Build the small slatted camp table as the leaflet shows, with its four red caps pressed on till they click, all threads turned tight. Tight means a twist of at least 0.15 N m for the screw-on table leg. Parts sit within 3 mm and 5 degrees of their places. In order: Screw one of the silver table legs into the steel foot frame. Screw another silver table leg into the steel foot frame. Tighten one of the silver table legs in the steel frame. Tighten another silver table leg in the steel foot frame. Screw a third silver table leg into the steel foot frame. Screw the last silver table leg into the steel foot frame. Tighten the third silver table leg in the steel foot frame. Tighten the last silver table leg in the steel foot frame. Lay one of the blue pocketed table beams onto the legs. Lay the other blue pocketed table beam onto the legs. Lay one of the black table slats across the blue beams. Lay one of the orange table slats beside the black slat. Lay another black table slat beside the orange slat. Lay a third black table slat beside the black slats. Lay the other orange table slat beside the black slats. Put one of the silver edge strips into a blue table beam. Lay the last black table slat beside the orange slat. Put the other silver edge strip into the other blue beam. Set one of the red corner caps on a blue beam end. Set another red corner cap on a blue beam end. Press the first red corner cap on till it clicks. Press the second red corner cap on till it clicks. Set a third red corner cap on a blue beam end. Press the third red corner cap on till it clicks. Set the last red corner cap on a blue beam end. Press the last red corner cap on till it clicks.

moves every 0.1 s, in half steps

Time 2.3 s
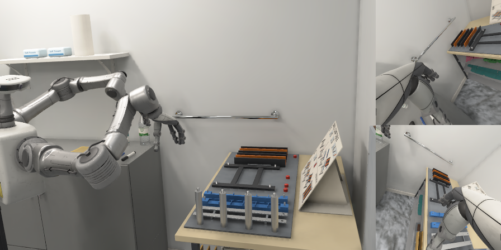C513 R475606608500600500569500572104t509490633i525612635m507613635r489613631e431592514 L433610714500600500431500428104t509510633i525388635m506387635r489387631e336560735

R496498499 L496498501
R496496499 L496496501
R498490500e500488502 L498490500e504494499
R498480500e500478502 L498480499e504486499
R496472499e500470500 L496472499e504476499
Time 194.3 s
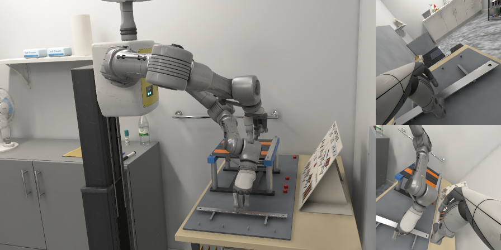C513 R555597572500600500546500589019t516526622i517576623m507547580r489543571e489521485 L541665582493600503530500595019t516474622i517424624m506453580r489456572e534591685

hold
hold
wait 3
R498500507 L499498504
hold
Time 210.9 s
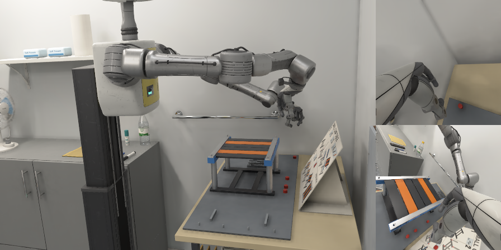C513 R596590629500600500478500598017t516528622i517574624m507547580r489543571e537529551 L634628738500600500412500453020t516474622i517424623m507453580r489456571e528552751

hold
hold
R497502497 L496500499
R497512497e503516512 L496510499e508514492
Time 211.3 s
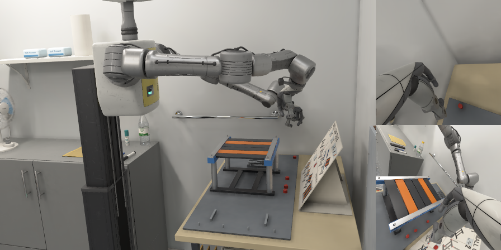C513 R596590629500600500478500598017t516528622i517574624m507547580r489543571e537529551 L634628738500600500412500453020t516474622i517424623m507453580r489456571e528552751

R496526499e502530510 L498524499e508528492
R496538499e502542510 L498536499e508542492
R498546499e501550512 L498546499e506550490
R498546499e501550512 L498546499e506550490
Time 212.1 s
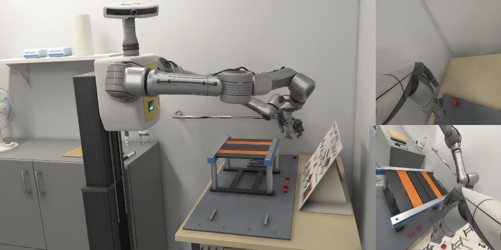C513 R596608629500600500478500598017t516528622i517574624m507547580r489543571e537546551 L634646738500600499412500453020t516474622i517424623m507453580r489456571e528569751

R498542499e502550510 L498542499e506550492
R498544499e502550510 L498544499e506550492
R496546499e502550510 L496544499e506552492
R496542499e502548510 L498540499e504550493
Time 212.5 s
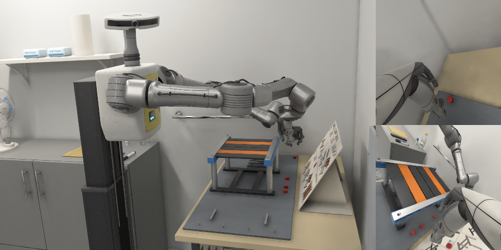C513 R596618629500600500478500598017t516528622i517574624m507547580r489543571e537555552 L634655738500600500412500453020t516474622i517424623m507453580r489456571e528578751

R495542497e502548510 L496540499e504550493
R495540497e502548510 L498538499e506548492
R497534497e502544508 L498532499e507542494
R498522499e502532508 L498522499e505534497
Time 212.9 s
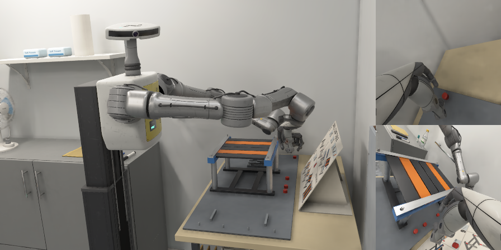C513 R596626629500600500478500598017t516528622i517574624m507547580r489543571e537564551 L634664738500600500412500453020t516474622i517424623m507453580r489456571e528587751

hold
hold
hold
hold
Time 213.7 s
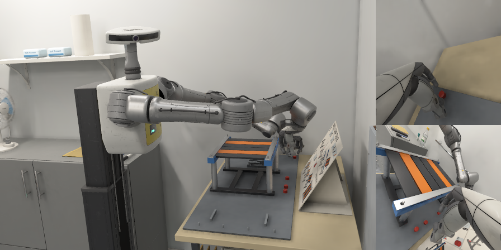C513 R598632629500600500478500598017t516528622i517574624m507547580r489543571e537569554 L635668738500600499412500453017t516472622i517426623m507453580r489456571e529591750

R505590497 L499522496t501495500i501505500
R496606499e495562538 L498510499t501495500i500505500
R492608500501498498500e491560539 Lt501495500i500505500
R486594501 L498496499t501495500i500505500
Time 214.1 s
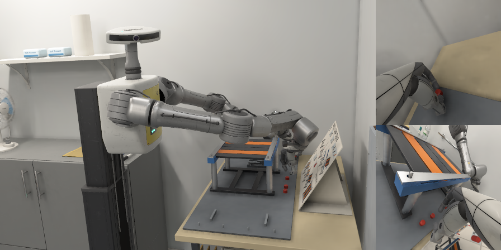C513 R599652629500600500477500597017t516528622i517574624m507547580r489543571e536581560 L635671738500600500412500453008t517466622i518432624m507453580r489456571e529593749

R480576503 Lt501495500i501505500
R484554502 Lt500498499i500501499
R490538500 Lt501496498i501504498m500500499r500500499
R494518499 Lt501493497i501507496m500500496r500500497
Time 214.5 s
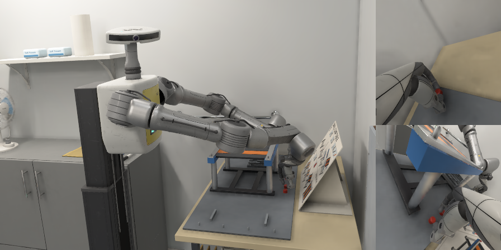C513 R596666629500600500477500597017t516528622i517574624m507547580r489543571e534589562 L635671738500600500412501453005t517464622i518433624m507453580r489456571e529593749

Lt500492497i501509496
Lt500491498m500500497r500500497
Lt500491498m500500497r500500497
Lt500491497m500500497r500500497
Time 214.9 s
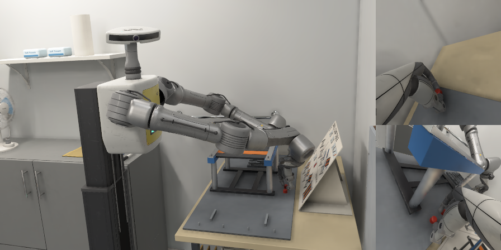C513 R596667629500600500477500597017t516528622i517574624m507547580r489543571e534589562 L635671738500600500412500453003t517463622i519435623m507453575r489456567e529593749

Lt500491497m500500497r500500497
Lt501491497m500500497r500499497
Lt500491497m500500497r500499497
R496500499t500501501i500498500 L498492499t500491497m500500497r500499497
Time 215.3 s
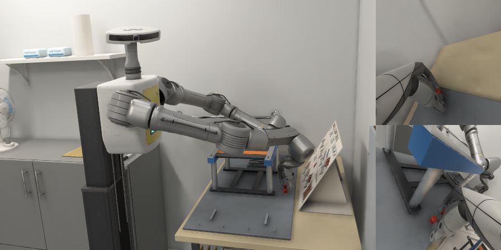C513 R596667629500600500477500597017t516528622i517574624m507547580r489543571e534589562 L635671738500600500412500453003t517463622i519435623m507453571r489455563e529593749

R496510499t501504501i501495500 L495472497500502500500
R496520499500502500500i501495500 L492448492500506500500t500491497m500499498r500499498
R495520497t501505500i501495500 L478426477500524500500
R497514497t501506500i500495500 L465414457500544500500
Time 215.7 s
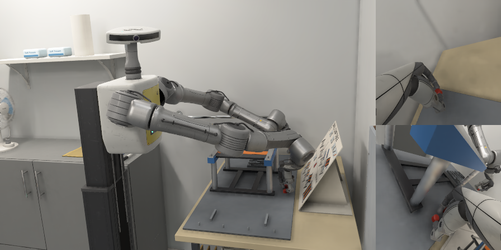C513 R596670629500600500478500598010t517532623i518569624m507547580r489543571e533591564 L633663735501600500408501460004t517463622i519435623m507452568r489454561e527588753

R496506499t501506500i500495500 L454406445500556502500e472424546
Rt501506500i500495500 L450402438500562502500e476418539
R495498497t500502499i500498499 L448404437499564502500
Rt500505498i501494497m500500498r500500499 L447408433499566502500
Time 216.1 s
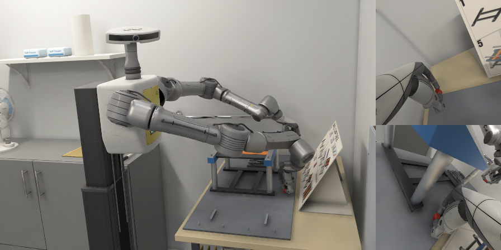C513 R596671629500600500478500598004t517536623i518566625m507547580r489543571e533592565 L624643724501600501400501501004t517463622i519435623m507452568r489454560e520571763

Rt501509496i502490495m500500496r500500497 L444416429499566502500
Rt501510496r500500497 L440424424499564502500
Rt501510497i502490496m500500497r500500497 L435434417499564502500
Rt500508498i501492497m500500497r500500497 L432444414499564502500
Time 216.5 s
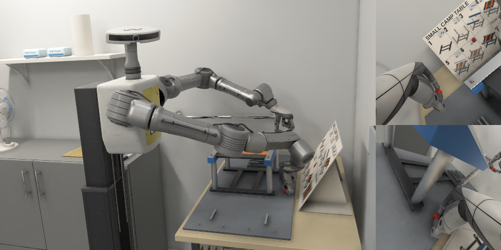C513 R596671629500600500478500598003t517537622i519565623m507547577r489543568e533592565 L614629711501600501408500540004t517463622i519435623m507452568r489454560e516559766

Rt500505499i501495498m500500497r500500497 L435458421499556502500
Rt500504499i500496498m500500497r500501497 L447472435499546502500
Rm500500497r500501497 L464494453499532502500
Rt500505499m500500497 L479510472499518502500
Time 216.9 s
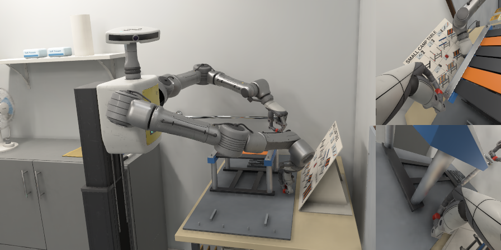C513 R596671629500600500478500598004t517536622i518566624m507547573r489544564e533592565 L602622695501600501430500572004t517463622i519435623m507452568r489454560e515555766

Rt500505499i501495498m500501498r500501498 L488512486498508500500
L495504495498502500500
hold
Lt500491497r500499500
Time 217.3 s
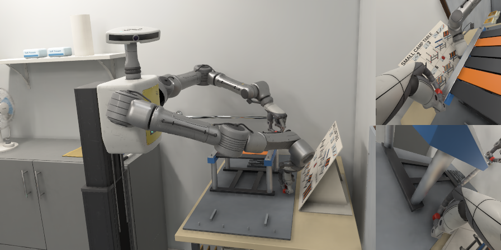C513 R596671629500600500478500598004t517536623i519565624m507548570r489545562e533592565 L601624694500600500433500574004t517463622i519435623m507452568r489454560e516556766

Lt500491497
Lt500491497
Lt500491497
Lt500491497
Lt500491497
Lt500491497
R496494499 Lt500491497
R498472499 Lt500491497
R501444498e510468489 Lt500491497
R509414494e516448488 Lt500491497
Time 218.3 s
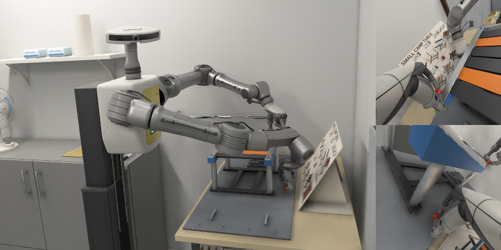C513 R597666629500600500478500598004t517536623i519565624m507548571r489545562e534589563 L601624694500600500433500574004t517463622i519435623m507452568r489453560e516556766

R515394492e516440490 Lt500491497
R509380496e515434486 Lt500491497
R501374498t500505498 Lt500491497
R497370497t500506498i501494498m500500499r500501500 Lt500491497
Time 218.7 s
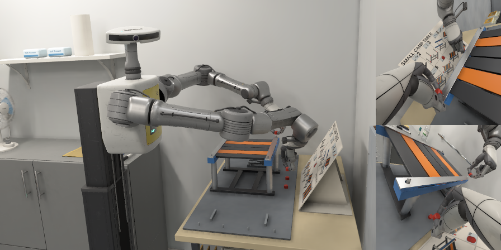C513 R599646629501600500478500598004t517536623i519565624m507548571r489545562e537575557 L601624694500600500433500574004t517463622i519435623m507452568r489453560e516556766

R493370498t500507497i501493497m500500498r500501499 Lt500491497
R479374499500494502500t500508497i501492497e503430485 Lt500491497
R457386502500488502500t500509497i501491496 Lt500491497e505500497
R424414508500480500500t500510497i502490496r500500499 Lt500491497
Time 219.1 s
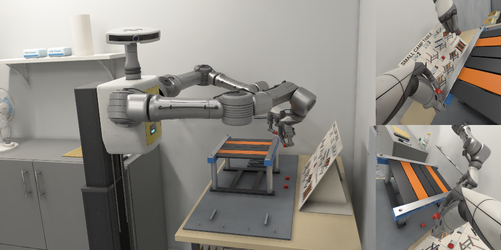C513 R595617629501600500474500597004t517537622i518565624m507548569r489546561e537560550 L601624694500600500433500574004t517463622i519435623m507452568r489453560e516556766

R395450509500472500500t500510497m500501499 Lt500491497
R377486509500466502500t500510497 Lt500491497
R371508511501464504500t500510497e492510469 Lt500491497
R371520513501464504500t500510497e492508477 Lt500491497
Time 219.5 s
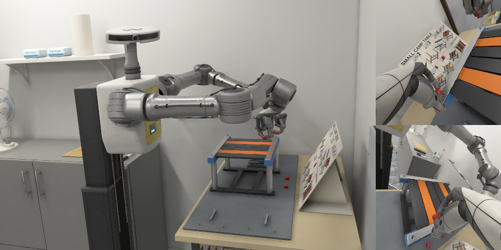C513 R572612631501600500454500589004t517537622i519565624m507549568r489546560e534558541 L600624694500600500433500574004t517463622i519435623m507452568r489453560e516555766

R372522515499464502500t500509497 Lt500491497
R370522515499464502500t500509497 Lt500491497
R369520513500464502500t500509497 Lt500491497
R369522511500464502500t500509497e502516500 Lt500491497
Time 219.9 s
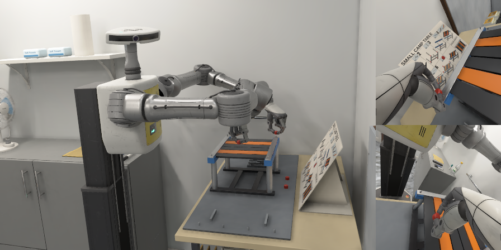C513 R546616634501600500433501574004t517537622i519565624m507549568r489546560e533560537 L601624694500600500433500574004t517463622i519435623m507452568r489453560e516555766

R373520510500464502500t500509497e504512509 L497498497t500491497
R389520510501470504500t500509497e506514515 Lt500491497e507502496
R408520510501476504500t500509497 Lt500491497
R440524506500484502500t500509497 Lt500491497
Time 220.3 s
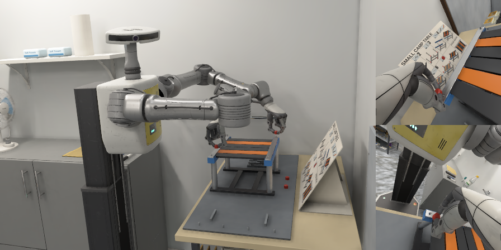C513 R524620637501600500419501558004t517537622i519565624m507549568r489546560e534561539 L601624694500600500433500574004t517463622i519435623m507452568r489453560e516555766

R466530502500490502500t500506498i501493497 Lt500491497
R485520499t500504499i501496498 Lt500491497
Rt500504499m500499501r500500501 Lt500491497
Rt500504499m500499502 Lt500491497
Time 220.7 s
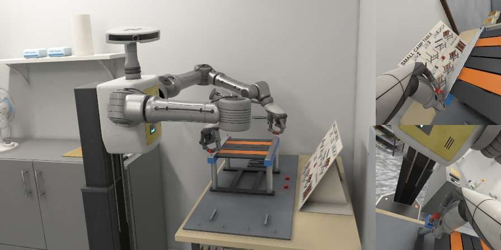C513 R520624637500600500416500554004t517536622i519565624m507549568r489546561e534564540 L601624694500600500433500574004t517463622i519435623m507452568r489453560e516555766

Rt500504499i500495498r500500502 Lt500491497
Lt500491497
Lt500491497
Lt500491497
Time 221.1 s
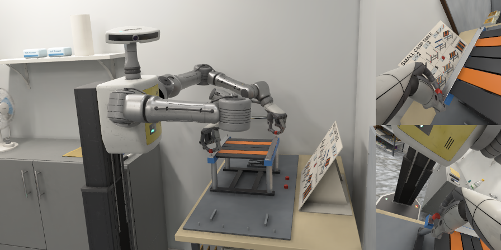C513 R520624637500600500416500554004t517536622i518565623m507548570r489546562e534564540 L601624694500600500433500574004t517463622i519435623m507452568r489453560e516555766

Lt500491497
Lt500491497
Lt500491497
Lt500491497
R499502502 L496502499t500491497
R499504504 L496506499t500491497
R499504502 L496506499t500491497
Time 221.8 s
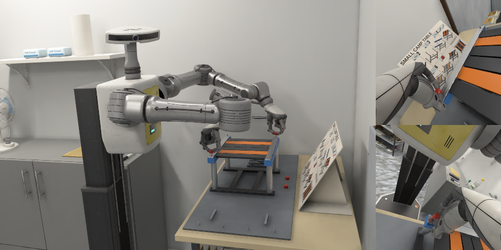C513 R520625638500600500416500554004t517536622i518565623m507548570r489546562e534565541 L600625694500600500433500574004t517463622i519435623m507452568r489453560e516556766

R498504500 L498504499t500491497
R498506499 L498504499t500491497
R497508497 L498506499t500491497
R497510497 L498508499t500491497
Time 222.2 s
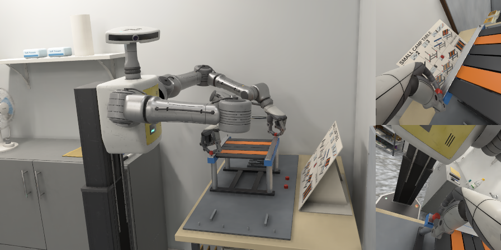C513 R520626638500600500416500554004t517536622i518565623m507548570r489546562e534566541 L600627694500600500433500574004t517463622i519435623m507452568r489453560e516556766

R498510499 L498510499t500491497
Lt500491497
Lt500491497
Lt500491497
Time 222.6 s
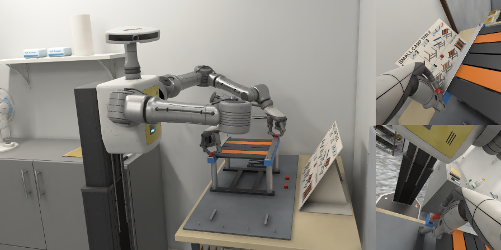C513 R520628638500600500416500554004t517536622i518565623m507548570r489546562e534567541 L600628694500600500433500574004t517463622i519435623m507452568r489453560e516557766

Lt500491497
Lt500493498i501506498
Rt500505499m500500501r500499500 Lt500498499i500502499
Lt500501500i500499500
Rt500505499
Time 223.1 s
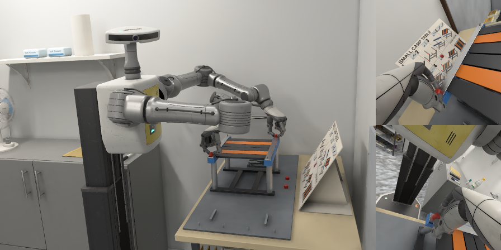C513 R520628638500600500416500554004t517536622i518565623m507548570r489546562e534567541 L600628694500600500433500574005t517464622i518434623m507452568r489453560e516557766

Rt500505498 Lt500501500i500499500
Rt500505498 Li500499500
Rt500505498 Lt500503500i500497500
Rt500505499 Lt499508500i499493500m500501503r500501503
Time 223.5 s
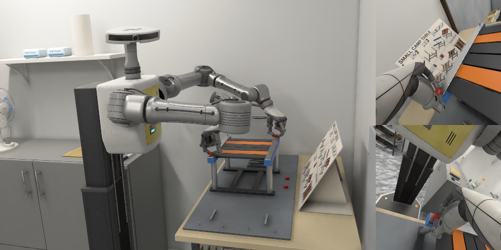C513 R520628638500600500416500554004t517536622i518565623m507548570r489545562e534567541 L600628694500600500433500574007t517465622i518432623m507452568r489453560e516557766

Rt500505499 Lt499507500i499494500m500500506r500501506
Rt500505499 Li499497500m500500506r500501506
Rt500505499 Lm500500507r500501506
Rt500505498 Lm500501506r500502505
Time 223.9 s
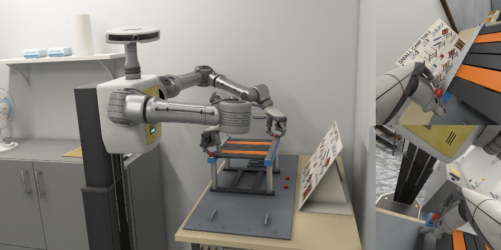C513 R520628638500600500416500554004t517536622i518565623m507548570r489545562e534567541 L600628694500600500433500574017t516472622i517427623m507452575r489455567e516557766

Rt500505498 L498496499
Rt500505498 L498492499m500500502r500501502
Rt500505499 L498488499m500500501
Rt499505499 L495478497
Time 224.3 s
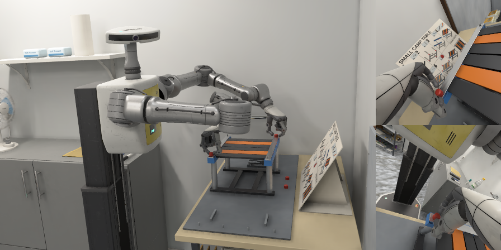C513 R520628638500600500416500554004t517536622i518565623m507548570r489545562e534567541 L600627694500600500433500574017t516473622i517427623m507453579r489456571e516557766

Rt499505499 L499470496
Rt499505498 L510476489
Rt499505498 L518490481
R498500499t500505498 L520500479
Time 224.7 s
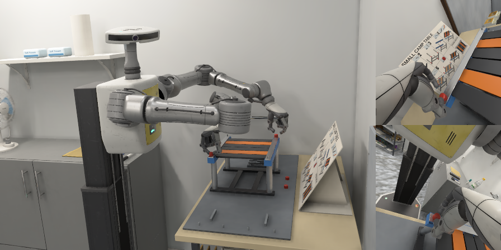C513 R520628638500600500416500554004t517536622i518565623m507548570r489545562e534567541 L603623692500600500433500574017t516473622i517427623m507453580r489457571e518556764

Rt499505499 L513504485
Rt499505499 L504508493
Rt499505499 L500510498
Rt499505499 L498512499
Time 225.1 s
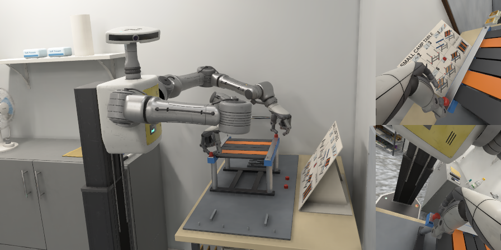C513 R520628638500600500416500554004t517536622i518565623m507548570r489545562e534567541 L605625690500600500433500574017t516472621i517427623m507453580r489456571e520558763

Rt499505498 L496518499t500500501
Rt500505498 L498524499
Rt500506498 L498532499
Rt500507498i501495498m500500499r500501499 Lt500501504
